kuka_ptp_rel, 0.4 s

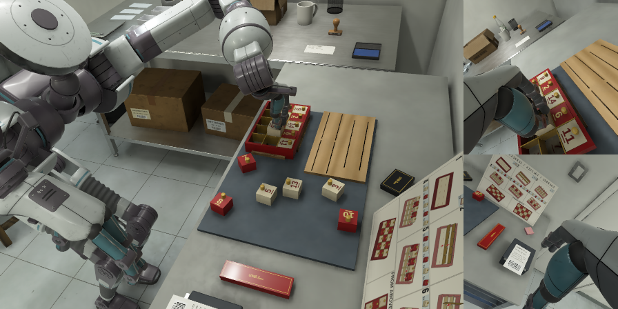R joints 143 81 -66 120 -91 95 -142, 591 -416 283, -1 0 -100, 100 0 -1, 119, tips 21 -14 152, 30 130 154, 6 130 155. L joints 153 43 -111 112 88 -114 152, 694 253 89, 3 1 -100, 0 -100 -1, 0, tips 22 -48 152, 34 -67 154, 8 -68 154. Torso joints 268. Base. Camera 957 -644 765, -33 69 -65, 93 36 -9

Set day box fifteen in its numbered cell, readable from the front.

L: PTP_REL {A1 -0.72, A2 0.03, A3 -0.16, A4 0.21, A5 -0.54, A6 0.41, A7 0.43}
